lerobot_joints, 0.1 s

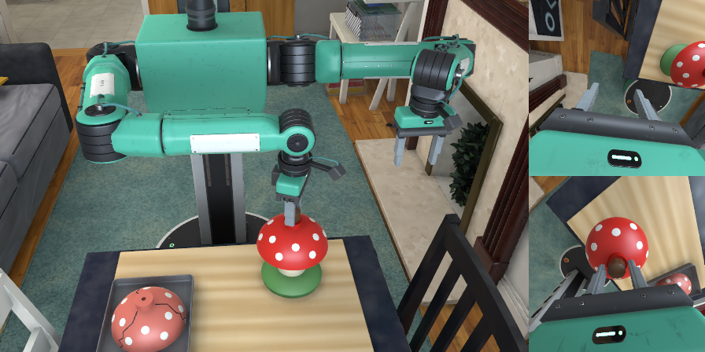R joints 96 -8 -89 80 -84 91 -161, 501 195 211, 0 0 -100, 93 -37 0, 42. L joints 109 82 -88 114 101 -108 34, 447 466 302, 1 0 -100, 1 -100 0, 66. Torso joints 545. Base. Camera 1269 92 908, -79 4 -61, 6 100 -1
{"right_j1.pos": 96.4, "right_j2.pos": -7.8, "right_j3.pos": -89.4, "right_j4.pos": 79.7, "right_j5.pos": -84.0, "right_j6.pos": 90.8, "right_j7.pos": -160.8, "right_grip.pos": 38, "left_j1.pos": 109.1, "left_j2.pos": 82.1, "left_j3.pos": -87.8, "left_j4.pos": 114.4, "left_j5.pos": 100.9, "left_j6.pos": -107.6, "left_j7.pos": 34.4, "left_grip.pos": 60, "t1.pos": 545.4, "forward.pos": 0.0, "left.pos": 0.0, "turn_left.pos": 0.0}

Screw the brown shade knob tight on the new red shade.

{"right_j1.pos": 96.4, "right_j2.pos": -7.8, "right_j3.pos": -89.4, "right_j4.pos": 79.6, "right_j5.pos": -83.9, "right_j6.pos": 90.9, "right_j7.pos": -160.4, "right_grip.pos": 4, "left_j1.pos": 109.1, "left_j2.pos": 82.1, "left_j3.pos": -87.8, "left_j4.pos": 114.4, "left_j5.pos": 100.9, "left_j6.pos": -107.6, "left_j7.pos": 34.4, "left_grip.pos": 60, "t1.pos": 545.4, "forward.pos": 0.1, "left.pos": 0.1, "turn_left.pos": 0.0}
